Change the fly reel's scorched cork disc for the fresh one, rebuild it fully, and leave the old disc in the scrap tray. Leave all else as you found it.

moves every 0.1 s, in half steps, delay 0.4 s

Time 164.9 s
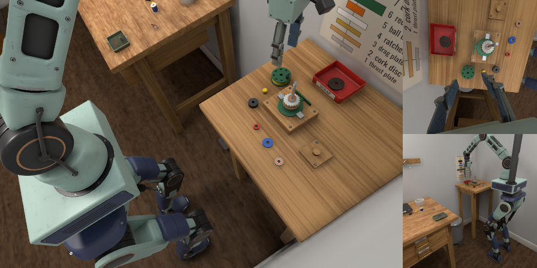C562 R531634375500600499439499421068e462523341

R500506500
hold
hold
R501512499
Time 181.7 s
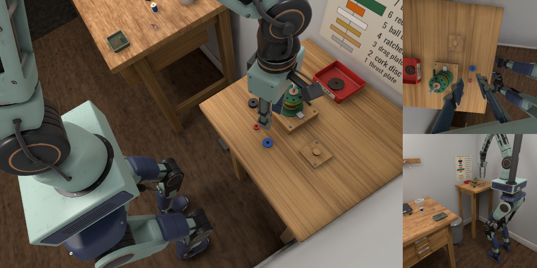C562 R517635325500600500439501421039e453505318

R500514500
R500506500
hold
hold
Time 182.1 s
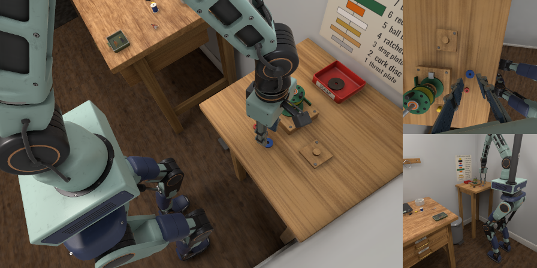C562 R516652324500600500439500421039e462512321

hold
R501512499
R501524496
R501530496
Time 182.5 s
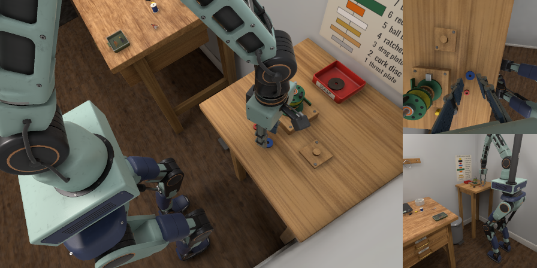C562 R516654324500600500439500421039e464513321

R503526497
R501516499
R500506500
hold
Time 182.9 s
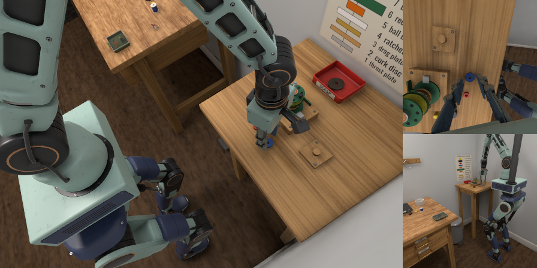C562 R516658323500600500439500421039e465515321

R499500499500500500482
hold
R500500500
hold
hold
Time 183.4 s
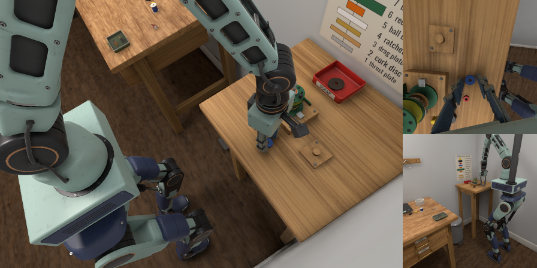C562 R516661323500600500439500421039e468517321

hold
R500500500500500500492
hold
hold
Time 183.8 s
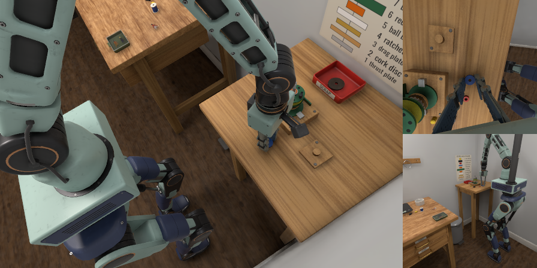C562 R516661323500600500439500421028e468517321

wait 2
R500488500
R500474500
R500450500
R500430500
R500412500
R500404503
R508400511
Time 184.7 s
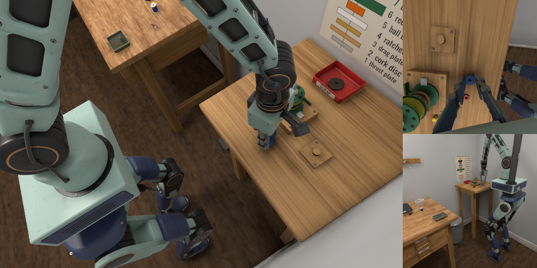C562 R516658323500600500439500421028e466515321

R520404523
R535424541
R548442560
R555466572
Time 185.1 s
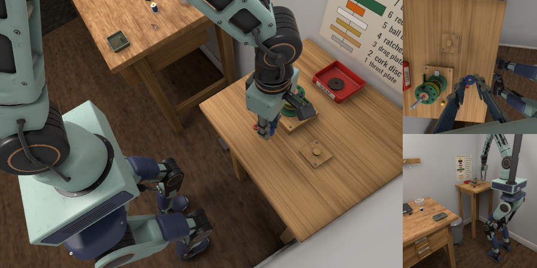C562 R516640323501600500439501421028e455507318

R556488574
R546504561
R534510545
R520516526
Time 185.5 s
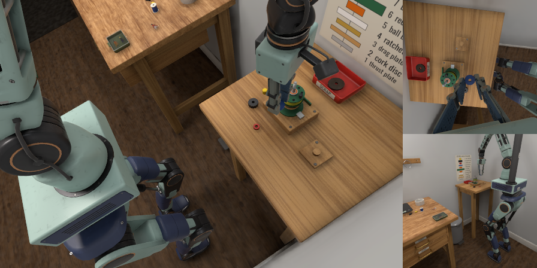C562 R523622331500600500439500421028e450504319

R508520509
R503516500
hold
R500500500
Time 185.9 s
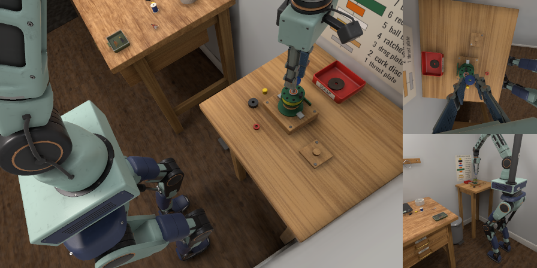C562 R533622345500600500439499421028e457511326

hold
R499500501
R499504501
R499508504
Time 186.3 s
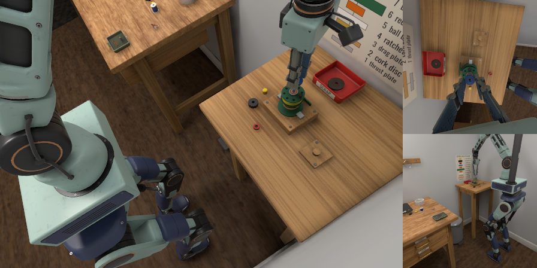C562 R534625346500600500439500421028e459512327

R500510503
R500510500
R500506500
hold
hold
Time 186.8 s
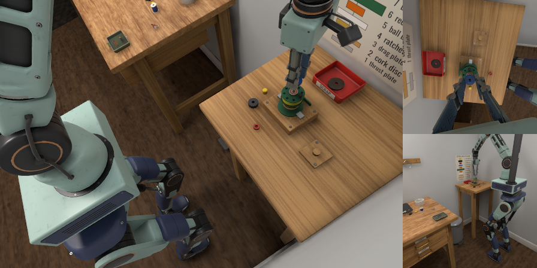C562 R534625346500600500439500421028e459513327

R500508500
R500518500
R500532500
R500538500
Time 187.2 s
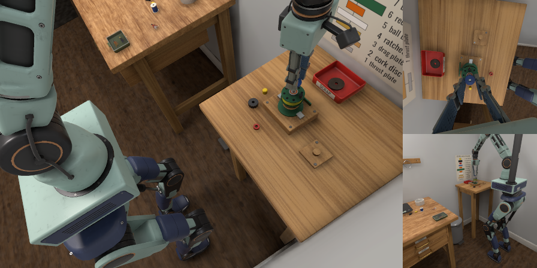C562 R534627347500600500439500421028e460513327

R500530500
R500520500
hold
hold
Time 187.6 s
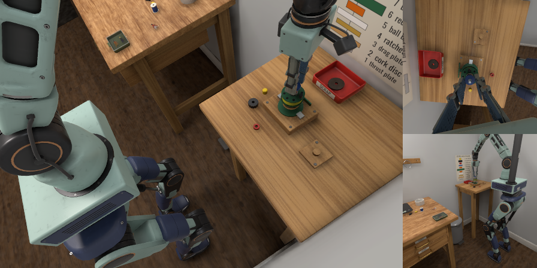C562 R534632347500600500439500421028e461514328

hold
R500500500500500500510
hold
hold
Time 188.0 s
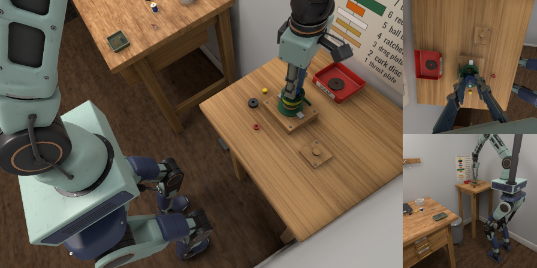C562 R534635347500600500439500421028e463516329

hold
R500498500
R500488500
R500474500
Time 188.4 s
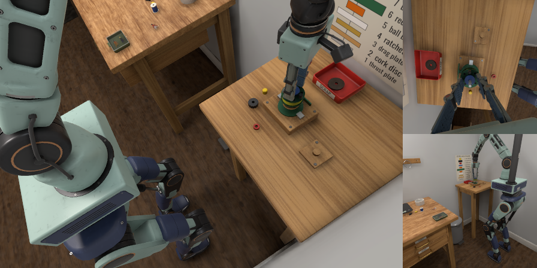C562 R534635347500600500439500421038e463516329

R499454499
R496438499
R482442493
R462462484500500500490
R436488473
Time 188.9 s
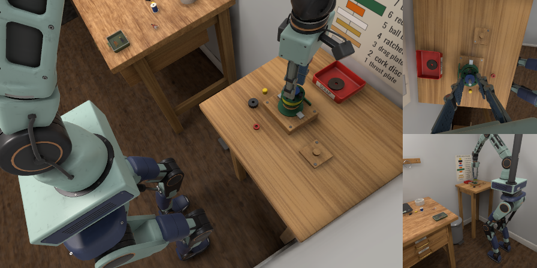C562 R534633347500600500439500421038e462515328

R421510466
R421538466
R431562470
R452584480
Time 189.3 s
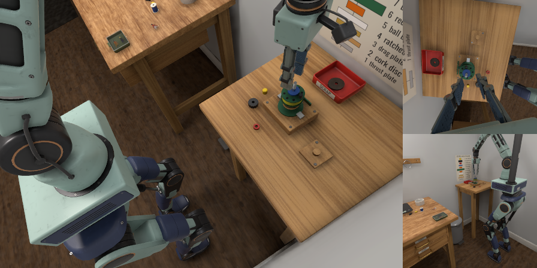C562 R530622345500600500439500421037e455509325

R472594489
R489594494
R496584499
R500560500
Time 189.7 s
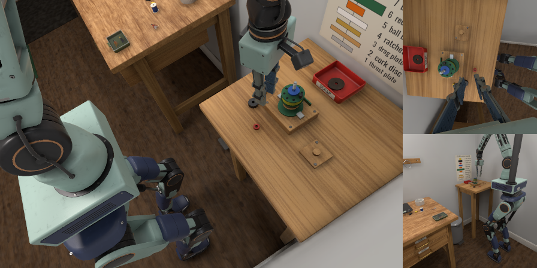C562 R514629338501600500439501421028e447503321

R500536500
R500518500
R500510500
hold
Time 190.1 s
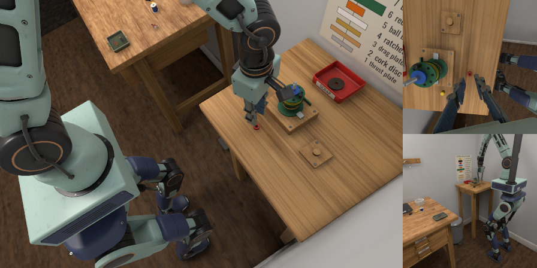C562 R510649336500600500439500421028e456510325

hold
hold
hold
R500512500
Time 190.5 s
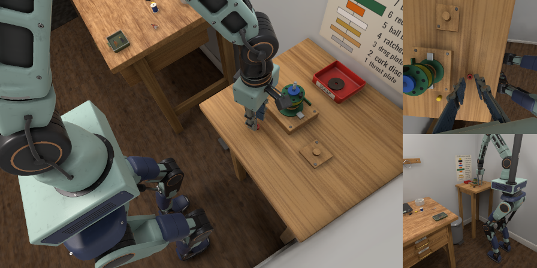C562 R510654336500600500439500421028e459512326

R500524500
R501530501
R500528500
R500518500
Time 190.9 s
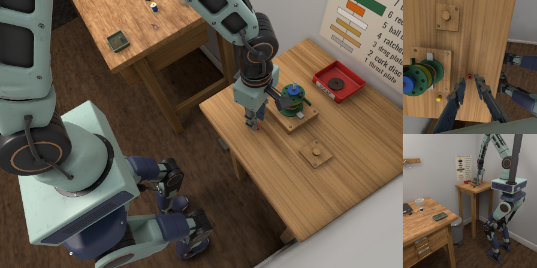C562 R510654336500600500439500421028e459512326

hold
hold
R500500500500500500487
hold
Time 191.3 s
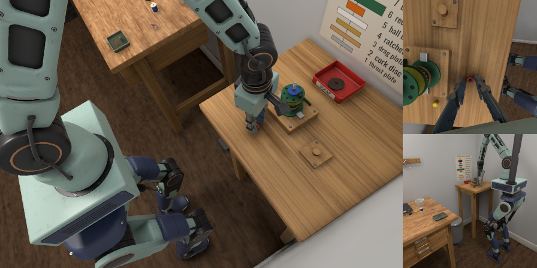C562 R510660336500600500439500421028e463516328

hold
hold
hold
R500500500500500500496
